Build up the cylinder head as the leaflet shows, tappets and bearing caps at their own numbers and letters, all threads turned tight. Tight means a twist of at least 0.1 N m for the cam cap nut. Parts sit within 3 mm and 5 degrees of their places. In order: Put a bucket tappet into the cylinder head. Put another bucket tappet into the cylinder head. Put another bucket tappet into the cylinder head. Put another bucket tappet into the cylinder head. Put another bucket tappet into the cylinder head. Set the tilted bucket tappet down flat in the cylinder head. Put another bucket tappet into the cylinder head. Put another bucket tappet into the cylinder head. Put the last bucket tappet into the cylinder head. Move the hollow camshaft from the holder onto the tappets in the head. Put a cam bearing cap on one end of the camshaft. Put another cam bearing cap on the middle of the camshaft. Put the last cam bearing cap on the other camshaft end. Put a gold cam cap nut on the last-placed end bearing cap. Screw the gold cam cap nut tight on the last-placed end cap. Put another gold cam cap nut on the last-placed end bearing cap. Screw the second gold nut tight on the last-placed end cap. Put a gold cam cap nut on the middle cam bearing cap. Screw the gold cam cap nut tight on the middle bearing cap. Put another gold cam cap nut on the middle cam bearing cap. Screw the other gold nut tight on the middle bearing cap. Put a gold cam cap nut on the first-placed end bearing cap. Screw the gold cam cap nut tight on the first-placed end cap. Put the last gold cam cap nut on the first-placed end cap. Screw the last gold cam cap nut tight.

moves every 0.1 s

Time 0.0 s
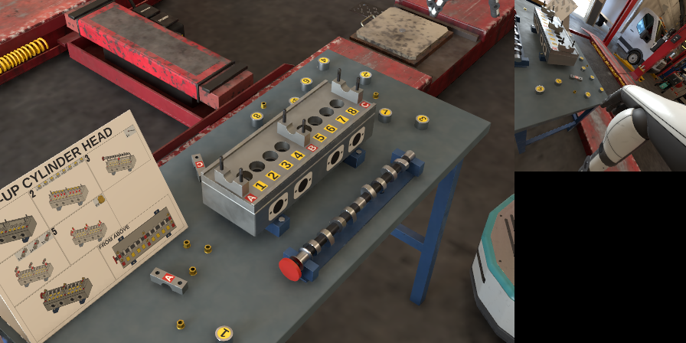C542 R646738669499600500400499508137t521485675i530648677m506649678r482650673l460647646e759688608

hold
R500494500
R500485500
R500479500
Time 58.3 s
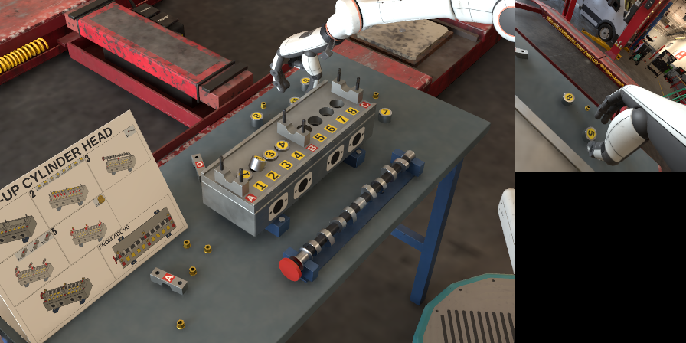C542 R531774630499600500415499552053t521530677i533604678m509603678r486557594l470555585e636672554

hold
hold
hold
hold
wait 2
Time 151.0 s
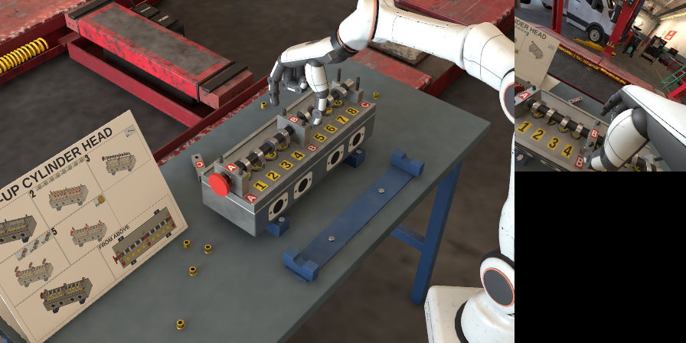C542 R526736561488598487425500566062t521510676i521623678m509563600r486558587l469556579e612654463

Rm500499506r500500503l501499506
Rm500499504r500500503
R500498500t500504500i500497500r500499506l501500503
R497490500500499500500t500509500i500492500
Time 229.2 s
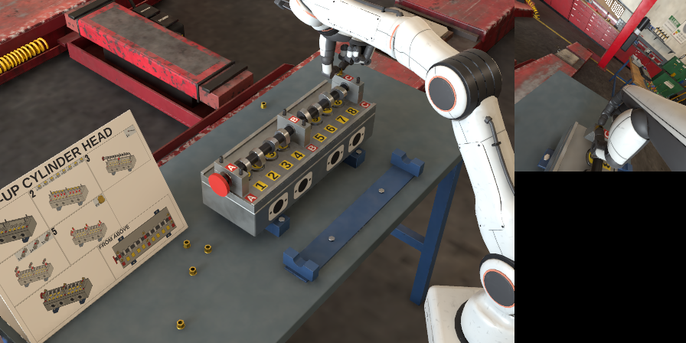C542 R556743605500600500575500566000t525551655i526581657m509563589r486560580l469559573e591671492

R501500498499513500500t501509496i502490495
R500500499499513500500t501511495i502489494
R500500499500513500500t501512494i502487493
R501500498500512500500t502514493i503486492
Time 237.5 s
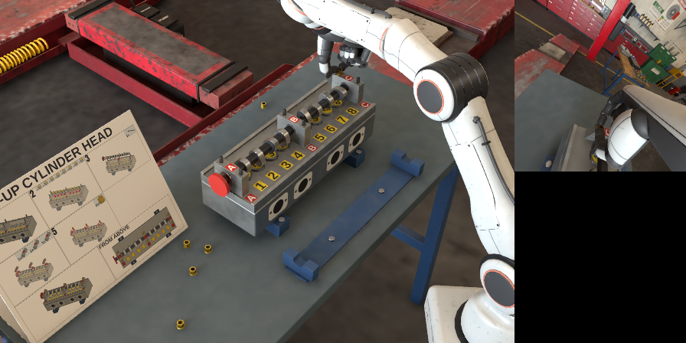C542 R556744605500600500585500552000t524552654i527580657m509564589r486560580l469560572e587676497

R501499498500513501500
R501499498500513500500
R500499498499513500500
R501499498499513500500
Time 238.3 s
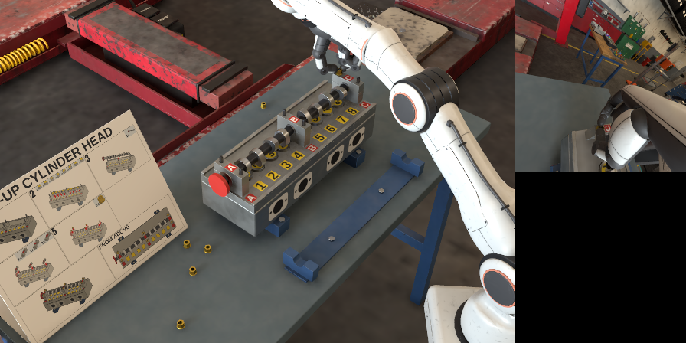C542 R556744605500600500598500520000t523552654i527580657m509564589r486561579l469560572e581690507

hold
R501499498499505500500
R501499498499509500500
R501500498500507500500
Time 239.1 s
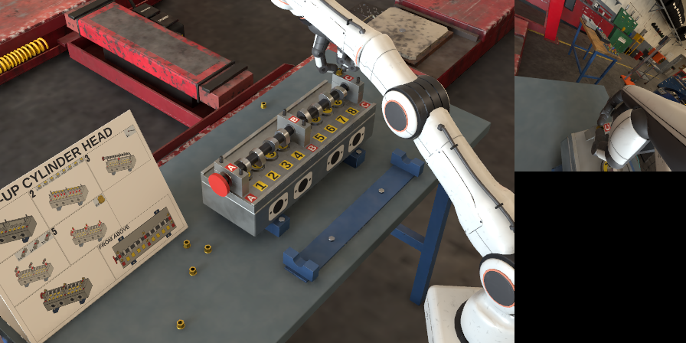C542 R556744605500600500600500509000t523551655i528580657m509564589r486561579l469560572e578698511

hold
hold
hold
R500499498t503508497i500492496
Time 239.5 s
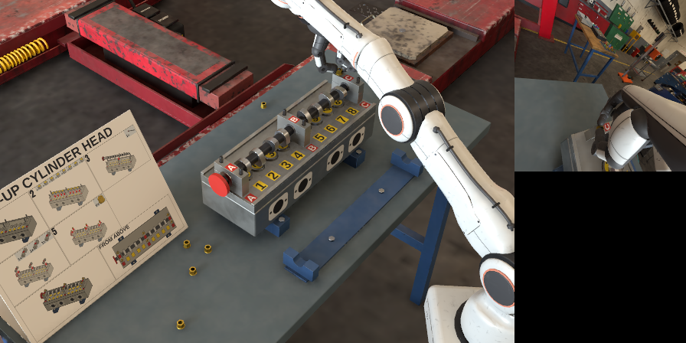C542 R556744605500600500600500506000t523551654i528580657m509564589r486561579l469560572e578702513

Rt500501500i500500501
R501498497t500499500i500501500
R501498498t500498500i501502500
R499498505500496500500t500497500i500502499
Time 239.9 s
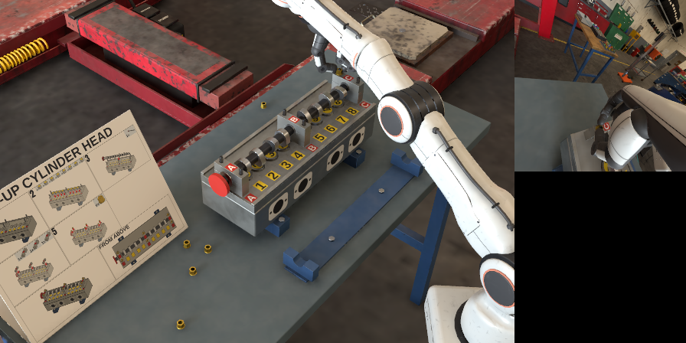C542 R556743605500600500600500506002t523550655i528582658m509564589r486561579l469560572e577703513

R497498512500491500500t500497500i500503500
R495501518500486500500t500492500i498509499m500498506r500498505l501498505
R493504521500483500500t500490500i497511499m500497510l500498505
R491507523500482500500t501493500m500498511r500496506l501497508e500510502
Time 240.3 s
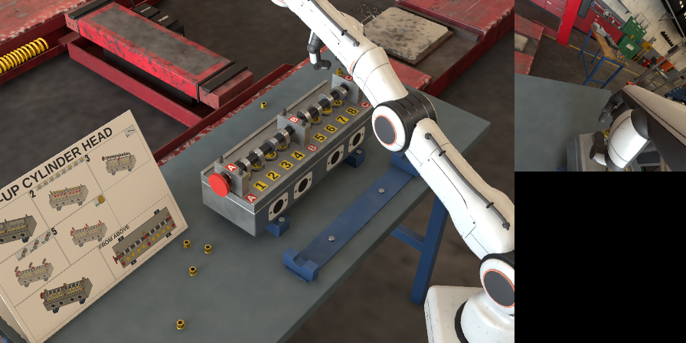C542 R554744612500600499597500524013t523542655i526591657m509562595r486559583l469558576e576711516

R490508524501481500500m499500509r500498507l500499505e501499499
R488507523502480501500r500499506l500501504e503488498
R486509521502480502500m500501503r500501505l501500502e504485496
R485508520502481502500r500500503l501500502e504484495
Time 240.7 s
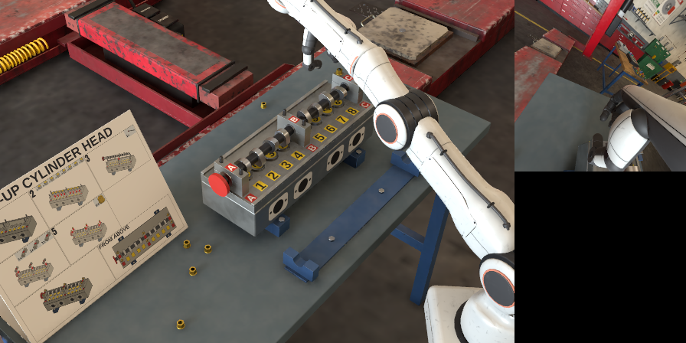C542 R549749621501600498586500551018t524539655i525594657m509562604r486557591l469557582e577708515

R485509519502481501500m500500501r500500503
R484508517502481501500l500499502
R483509515502480502500
R483509514502481502500
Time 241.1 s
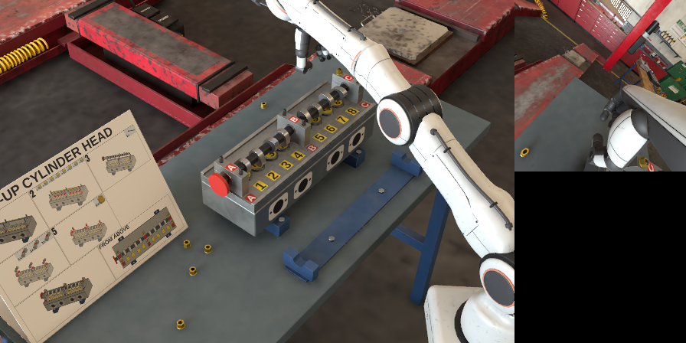C542 R543754628501600498568501573018t524539655i525594657m509562605r486557594l469556584e578704514

R482510512502481502500
R481511510502480501500
R480511507502481502500
R479513505501481502500
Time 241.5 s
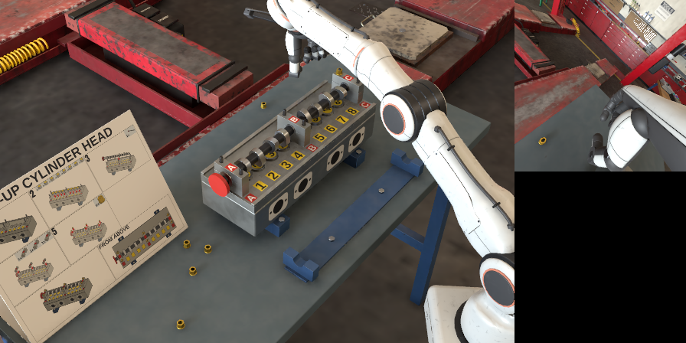C542 R535759632501600499545500589018t524539655i525594657m509562605r486557594l469556584e579701513

R479514504501481502500
R478514502501481502500
R477516500501480502500
R476518499501480502500
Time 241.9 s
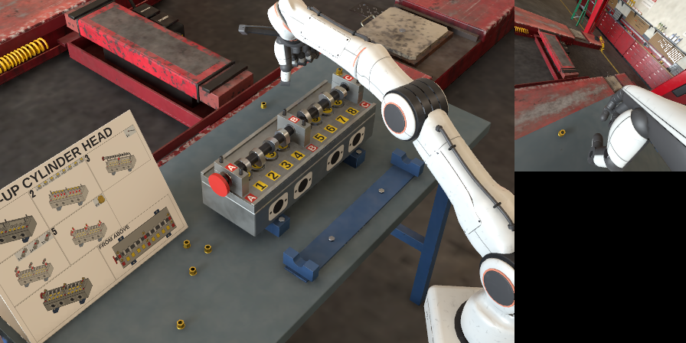C542 R525767634501600499517501599018t524539655i525594657m509562605r486557594l469556584e579700513

R476521498501481502500
R476525495501483502500
R477528492501485501500
R483527492501489501500
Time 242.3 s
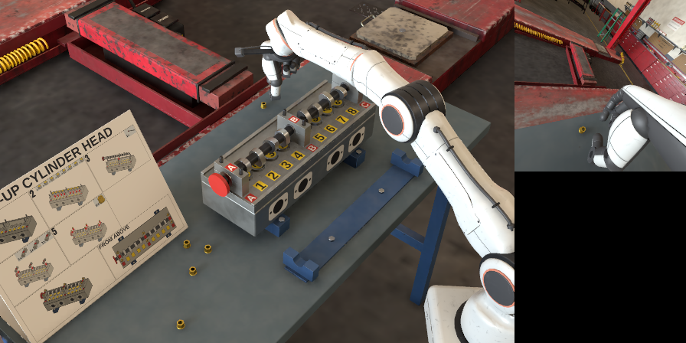C542 R515778632501600499491501600018t524539655i525594657m509562605r486557594l469556584e578702513

R490522495501494502500
R497513497
R500505498
hold
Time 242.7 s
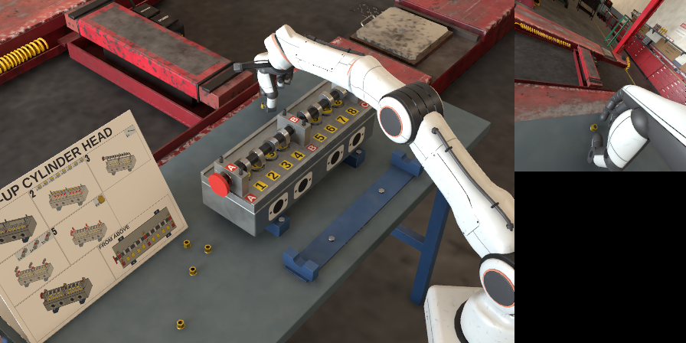C542 R512784631500600500486500599018t524539655i525594657m509562605r486557594l469556584e577703513

hold
R498503501t500503500i500497500
R496508502t500505500i500495500
R496511502i500495500
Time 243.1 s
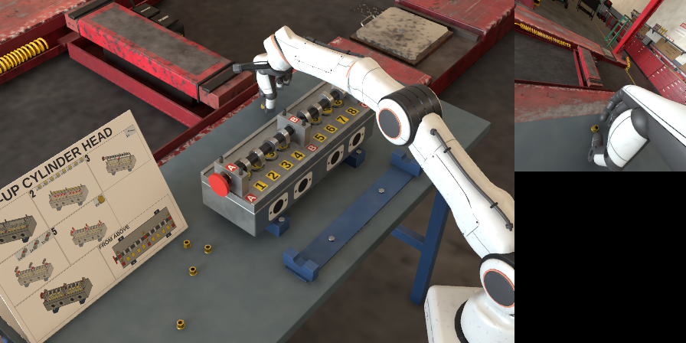C542 R511786632500600500486500599014t524542655i525592657m509562605r486557594l469556584e577705514

R498509501500499500500i500495500
R500507500t500502500i500495500
R501504499t500502500i501495500
R501502499t500503500i501494500
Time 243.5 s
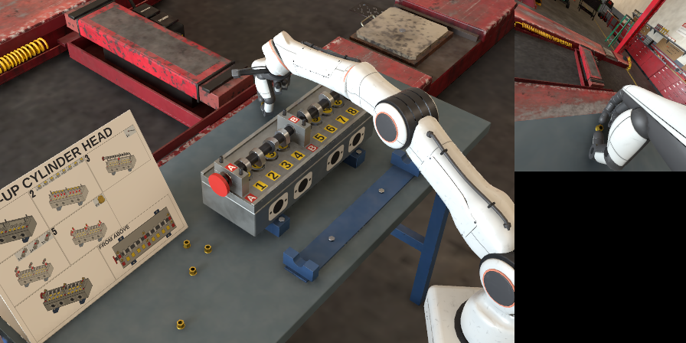C542 R511790632500600500485500599008t524545655i525586657m509562605r486557594l469556584e576707515

Rt500503500i501494500
Rt500504500i500495500
Rt500504500i500495500
Rt500500499i500498500
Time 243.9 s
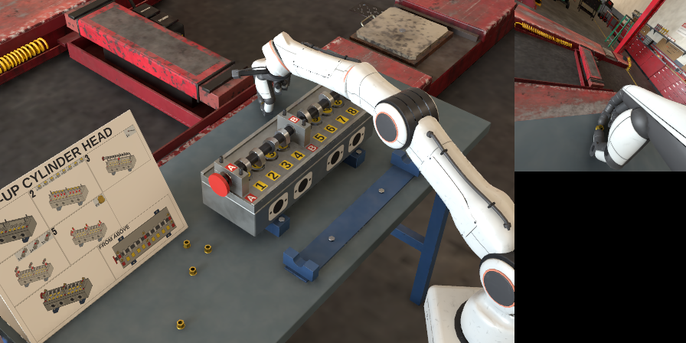C542 R511790632500600500485500599001t524549655i526581657m509562605r486557594l469556584e576708515

Rt500501499i500498499r500500499l501500500
Rt501503498i501496497m500500497r500500496l501500497
Rt501505498i501494497m500500495l501501496
Rr500500496
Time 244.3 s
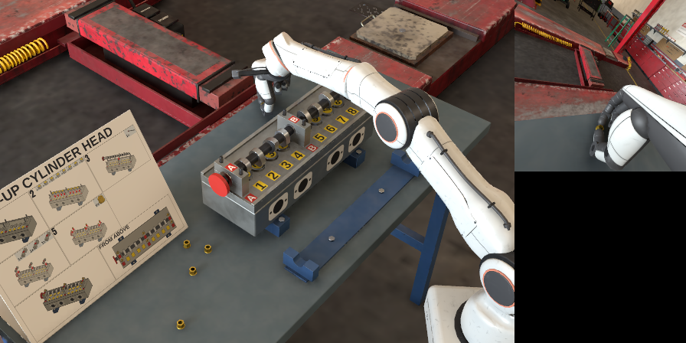C542 R511790632500600500485500599001t525548654i526579656m509562602r486557591l470556581e576708515

Rt500506498i501494498m500500495r500500496l501501496
R501496499m500500496r500500496
R502485498i501494497m500500496r500501496l500501497
R503472497500501500500m500500496r499501496l500501497
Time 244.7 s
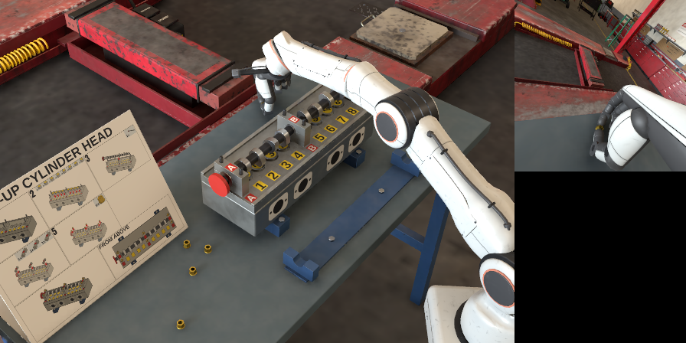C542 R511789632500600500485500599001t524548654i526579657m509562596r486557586l470557577e576706514

R507459495m500500496r499501496l500501497
R512454492500502500500m500500496r500501496l500501497
R518453489500503500500m500501497r500501497l500501497
R523455486499504500500
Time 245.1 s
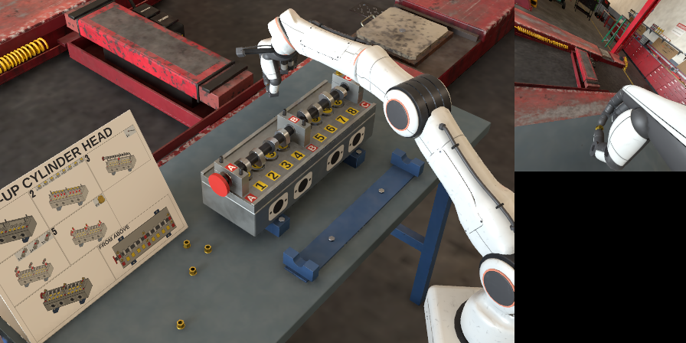C542 R515771629499600500488500599001t524548655i526579657m509562591r486558581l469559573e580695510

R528458482499505500500m500502498r499502499
R533461479499506500500
R537464477499506499500
R540467476499507499500r500502499
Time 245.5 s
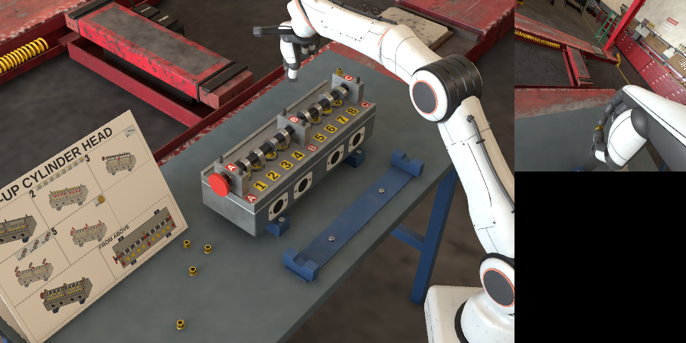C542 R529754621499600500496500600002t524548655i526579657m509564589r486560580l469559572e589678499

R541469474499507499500
R542469473499507499500
R543470473499508499500
R543472473499508499500
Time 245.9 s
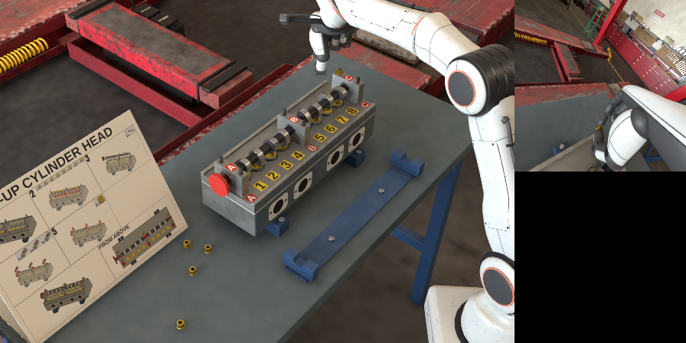C542 R544743611498600501506499600002t524548655i526579657m509564589r486561579l469559572e599664486

R542476474499507499500
R541481475498507499500
R535491478498506499500
R527501482499505499500
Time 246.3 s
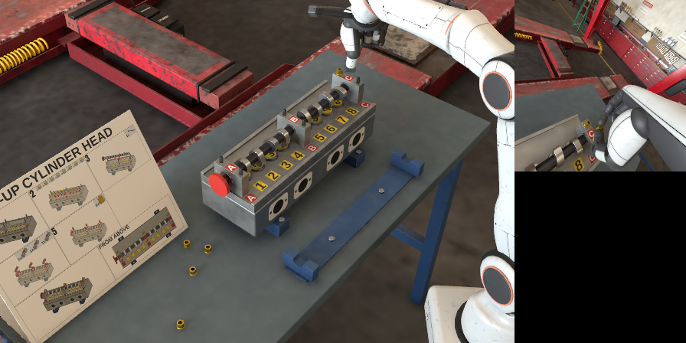C542 R561733600498600501516500599002t524548655i526579657m509564589r486561579l469559572e608657473

R517510489
R509515494499502498500
R503512497
hold
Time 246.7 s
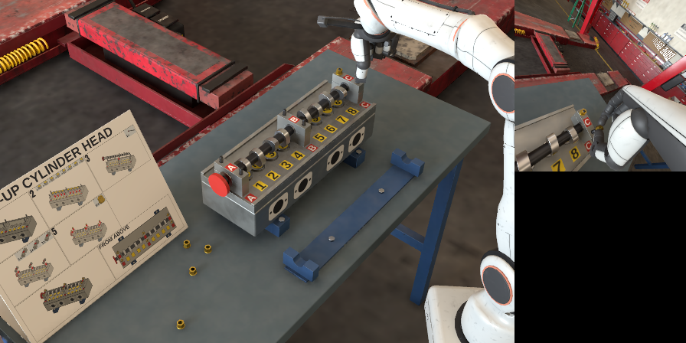C542 R567738596499600500521500598002t524548655i526579657m509564589r486561579l469559572e609656471

R500500499
hold
hold
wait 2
R500501499
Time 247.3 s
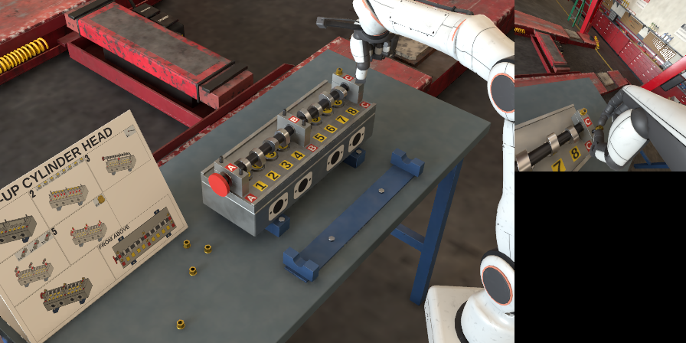C542 R567739596500600500521500598002t524548655i526579657m509564589r486561579l469559572e609656471

R500503499
R500504499
R500502499
R500502499
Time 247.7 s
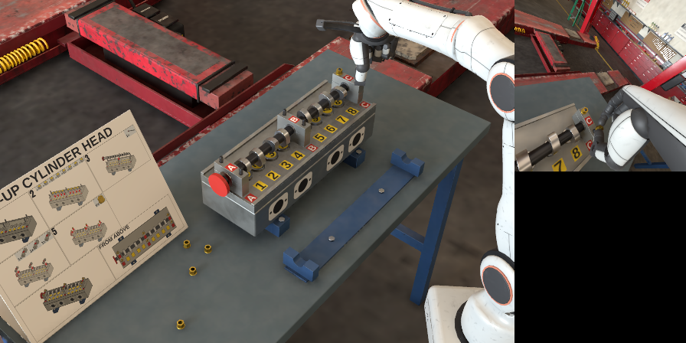C542 R567740596500600500521501598002t524548655i526579657m509564589r486561579l469559572e609656471

R500502499
R500504499
R500504499
R500505499
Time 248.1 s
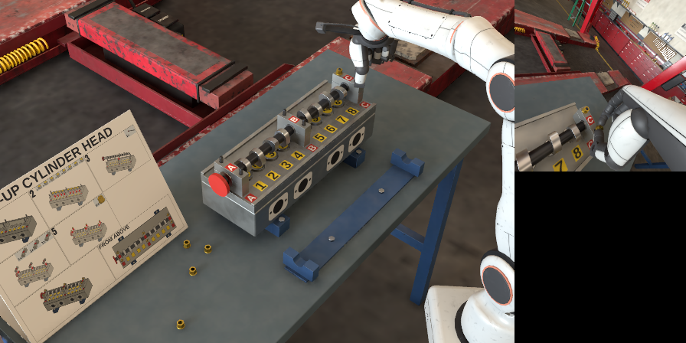C542 R567742596500600500521500598002t524548655i526579657m509564589r486561579l469559572e609656472

R500504499
hold
R500501499
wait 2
Rt501503499i501498499m500500502r500499501l500500501
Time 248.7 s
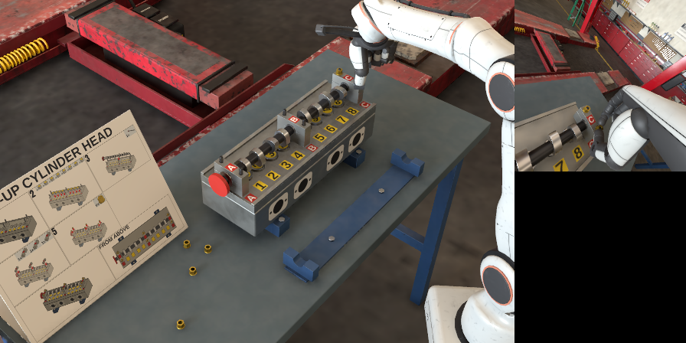C542 R567743596500600500521500598002t524549655i526579657m509564589r486561579l469559572e609656472

Rt500496500i500504500m500500503r500499503l500499502
Rt498495500i501505500m500499504r500499503l501499503
Rt493497500i505503500m500499503r500500503l501499503
Rt490502500i510498500m500500503r500500503
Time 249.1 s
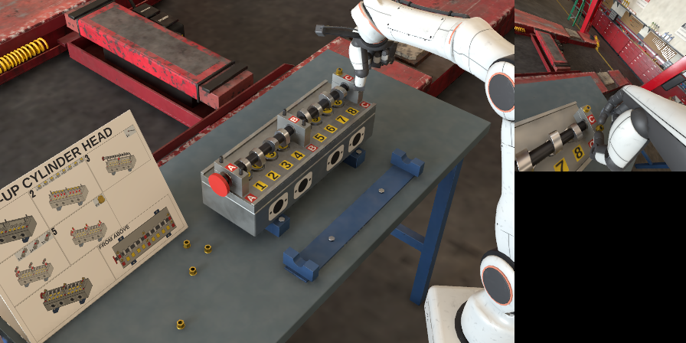C542 R567744596500600500521500598008t522545654i528584657m509563593r486560583l469558575e609656472

Rt489505500i511495500m500500503l501500502
Rt492506500i506494500r500500502
Rt499507499i501494499m500500502l500500502
Rt504508499i496492498r500499501
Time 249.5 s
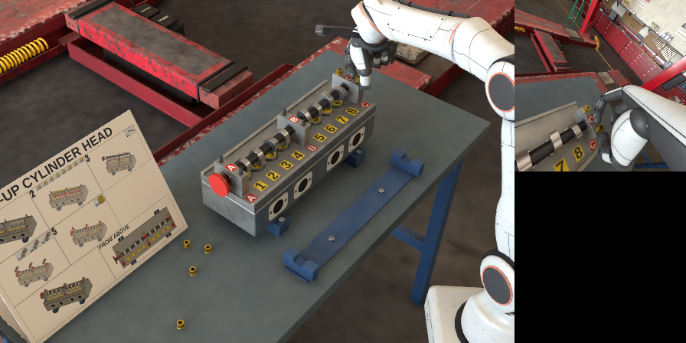C542 R567743596500600500521500598000t511551654i538577656m509563596r486560586l469558577e609656472

Rt507508498i495492497r500499501
Rt507505499i496495498m500500501
Ri496496498r500500501
R500499499t507504498i496496497
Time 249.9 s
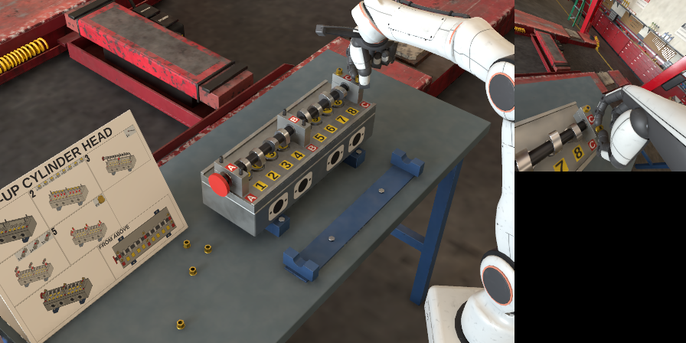C542 R567743596500600500521500598000t514553655i535574657m509563598r486559587l469558578e609656472

Rt508504497i496497497l501500501
Rt508504497i495496497
Rt509505497i495496497m500500501
Rt509506497i496495497
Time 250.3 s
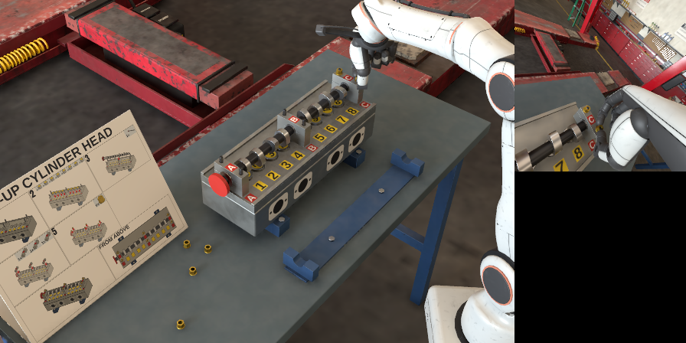C542 R567743596499600500521500598000t519550655i530578657m509563598r486559587l470558579e609656472

Rt508507496
hold
Rt502499499i498501499
Rt501496499i498505499
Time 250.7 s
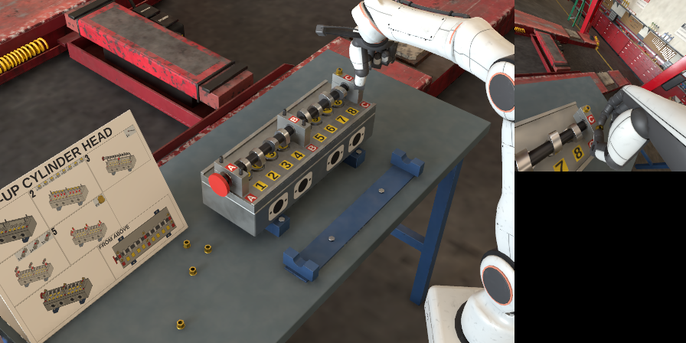C542 R567743596500600500521500598001t525549655i527579657m509563599r486559587l470558579e609656472

Rt501495500
Rt497497500i503503500
Rt491500500i508499500
Rt487504500i512496500
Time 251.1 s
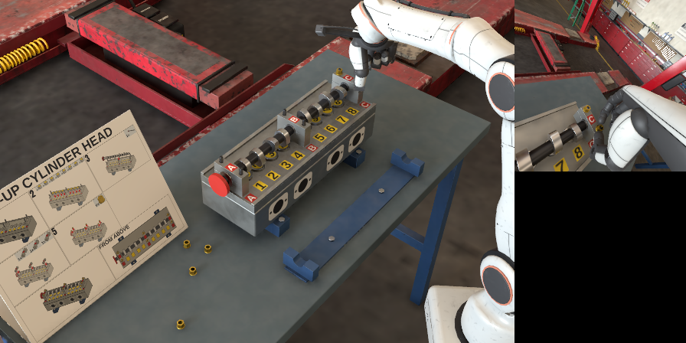C542 R567743596500600500521500598008t521545655i530583657m509563599r486559587l470558579e609656472

Rt488506500i509494500r500500501
Rt495507500i503494500
Rt503508499i498493499
Rt507509498i495492497
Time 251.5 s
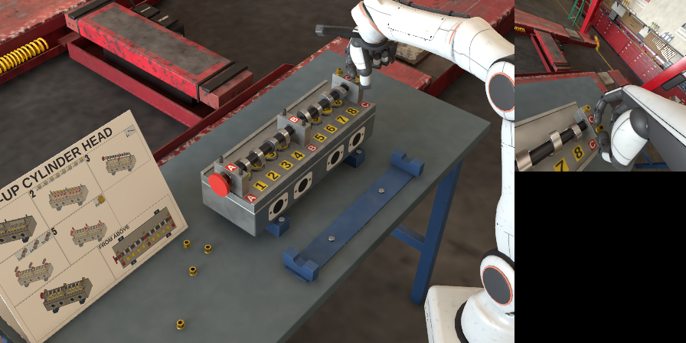C542 R567743596500600500521500598000t512553655i537575656m509563599r486559588l470558579e609656472

Rt507505499
Ri496496498
Rt506504498
Rt507504498i496496497
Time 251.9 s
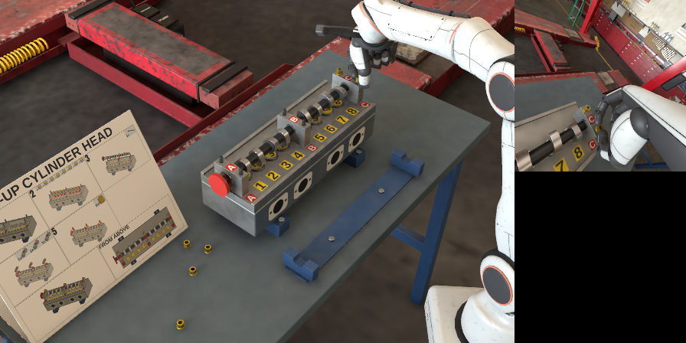C542 R567743596500600500521500598000t515553655i534575657m509563599r486559588l470558579e609656472

Rt508504497i496496496
Rt509504497i496496497
Rt509505497i496496497
Rt508506497i496495497
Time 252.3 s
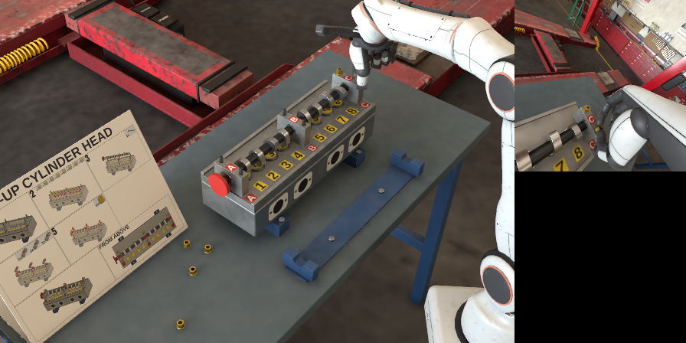C542 R567743596500600500521500598000t520550655i530578657m509563599r486559588l470558579e609656472

Rt507507497
Rt504499499i498501499
Rt502497499i499503499
Rt501495500i499505500
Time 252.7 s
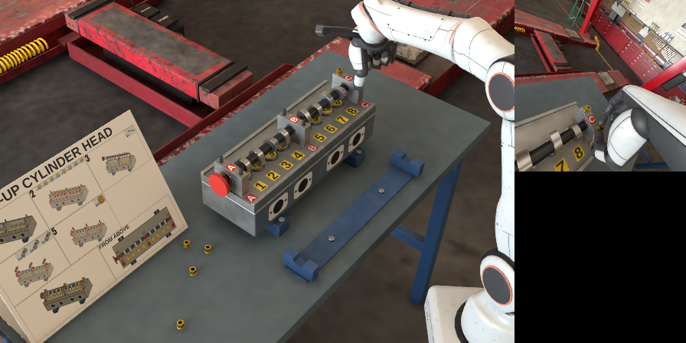C542 R567743596500600500521500598003t526548655i526580657m509563599r486559588l470558579e609656472

Rt498496500i501504500
Rt493499500i506501500
Rt488503500i511497500
Rt487506500i511494500
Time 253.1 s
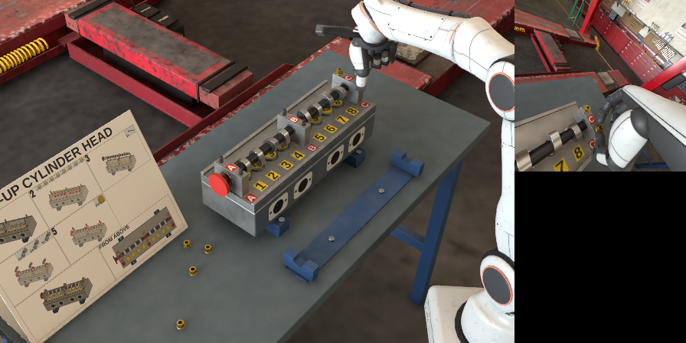C542 R567743596500600500521500598006t518545655i533583657m509563599r486559588l470558579e609656472

Rt493506500i506494500
Rt500507499i500494499
Rt505508498i495492497
Rt506508498i494492497
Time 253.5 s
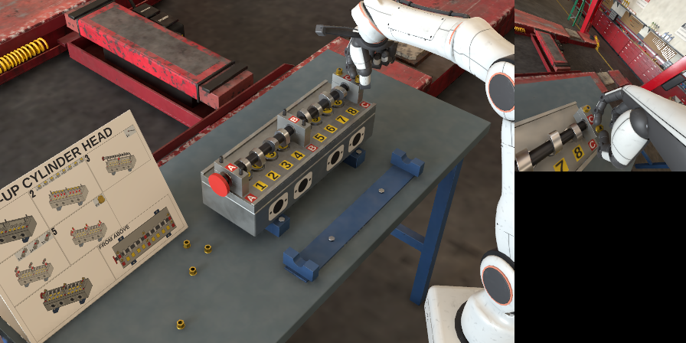C542 R567743596500600500521500598000t512553654i537574656m509563599r486559588l470558579e609656472

Rt506505499i496495498
Rt507504499
Rt507503498i496496497
Rt508503497i496496496
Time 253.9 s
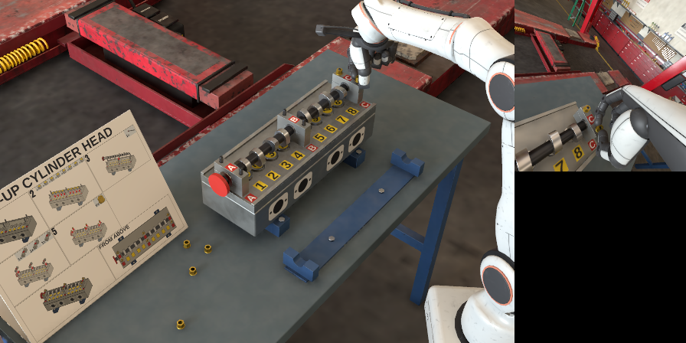C542 R567743596500600500521500598000t515553655i534575657m509563599r486559588l470558579e609656472

Rt508504497i495496496
Rt509505497i496496497
Rt509506497i496495497
Rt508506497
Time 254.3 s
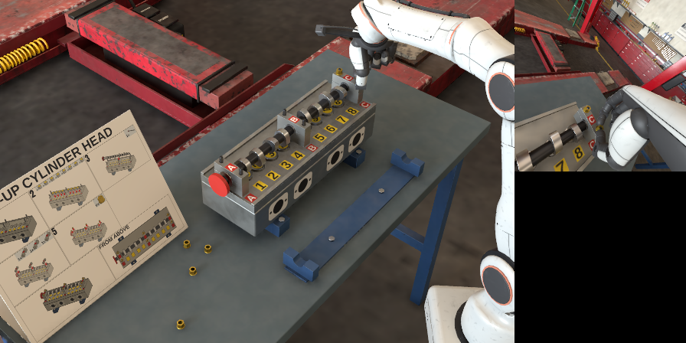C542 R567743596499600500521500598000t521549655i528578657m509563599r486559588l470558579e609656472

hold
Rt503498499i499502499
Rt502496499i499505499
Rt500495500
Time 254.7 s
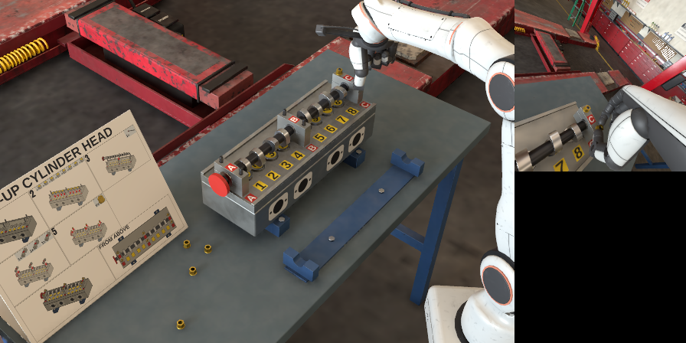C542 R567743596500600500521500598004t526547655i526581656m509563599r486559588l470558579e609656472

Rt495497500i504503500
Rt489501500i509499501
Rt487505500i512495501
Rt490507500i508494500
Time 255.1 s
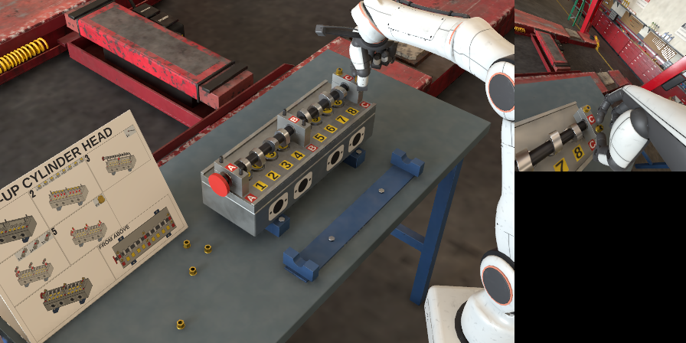C542 R567743596500600500521500598005t515546655i535581657m509563599r486559588l470558579e609656472

Rt497507500i502494499
Rt503508499i497493498
Rt507508498i495492497
Rt507505499i496494498
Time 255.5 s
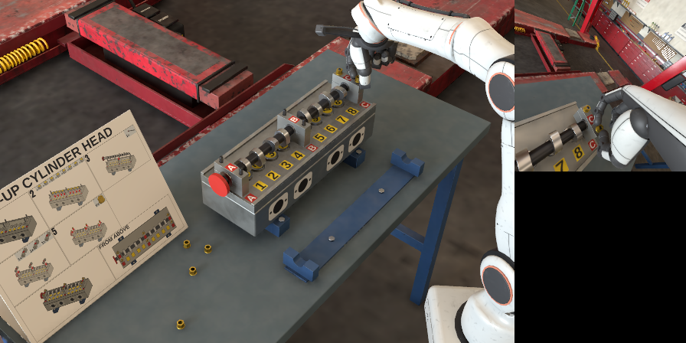C542 R567743596500600500521500598000t513554655i537575656m509563599r486559588l470558579e609656472

Ri496495497
Rt507504498i496495497
Rt507504497i495495496
Rt508504496i495495496
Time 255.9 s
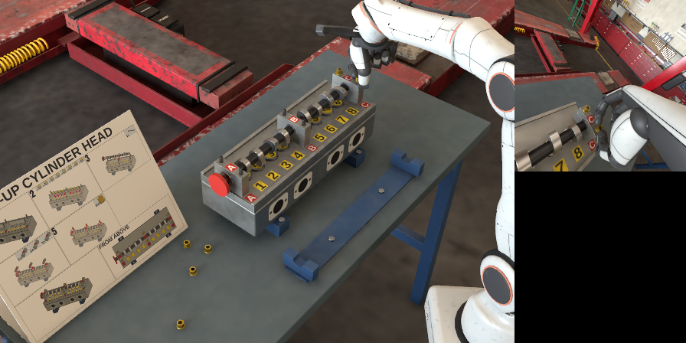C542 R567743596500600500521500598000t515552656i535576657m509563599r486559588l470558579e609656472

Rt508504496i495496496
Rt508505497i495495497
Rt508507497
Rt507507497i499494497
